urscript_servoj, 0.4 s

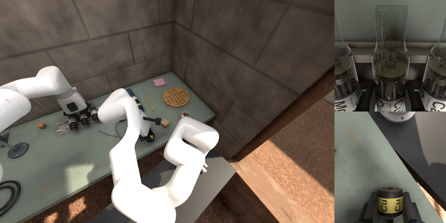R joints -70 -105 65 135 57 133 94, 267 -185 34, -40 -17 -90, -70 70 18, 31. L joints 23 38 7 72 -2 77 21, 600 37 54, -13 2 -99, -16 -99 0, 37. Camera -44 -48 650, 48 -40 -78, -64 -77 0
servoj([-1.2249, -1.8309, 1.1379, 2.3604, 0.9942, 2.3238, 1.6322]) # right
rq_move(166) # right
servoj([0.3990, 0.6678, 0.1261, 1.2618, -0.0368, 1.3431, 0.3578]) # left
rq_move(149) # left

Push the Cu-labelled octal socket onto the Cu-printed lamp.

servoj([-1.2293, -1.7085, 1.1050, 2.3044, 0.8835, 2.2844, 1.6201]) # right
rq_move(255) # right
servoj([0.3992, 0.6639, 0.1264, 1.2531, -0.0364, 1.3558, 0.3582]) # left
rq_move(177) # left
